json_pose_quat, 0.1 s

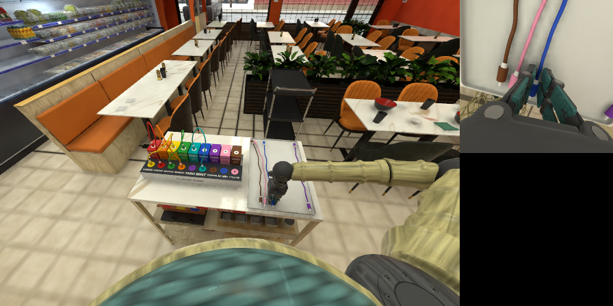R 488 -313 923, 0 0 -100, -26 -97 0, 14. Base. Head -11 46. Camera 129 -17 1688, 68 -14 -72, -19 -98 0
{"arm": {"position": [0.488, -0.313, 0.923], "rotation": [0.001, -0.992, 0.129, 0.001], "gripper": 0.014}, "base": [0.000, 0.000, 0.000], "head": [-0.196, 0.801]}

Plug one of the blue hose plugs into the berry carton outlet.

{"arm": {"position": [0.494, -0.312, 0.942], "rotation": [-0.002, -0.992, 0.129, -0.016], "gripper": 0.000}}
